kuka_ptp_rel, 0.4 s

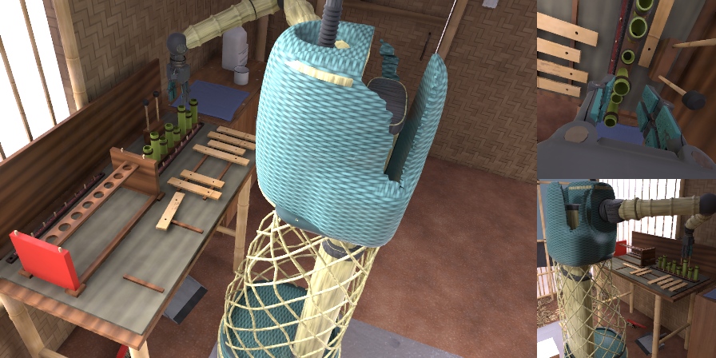R joints 106 65 56 112 88 69 -42, 659 -392 206, 2 0 -100, 100 -5 2, 47. Torso joints 827. Base. Camera -59 1007 1084, 16 -75 -64, -95 -28 10

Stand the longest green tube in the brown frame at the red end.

PTP_REL {A1 -0.70, A2 -0.10, A3 -0.62, A4 -0.15, A5 -0.06, A6 -0.36, A7 -0.08}
GRIP(46.3)
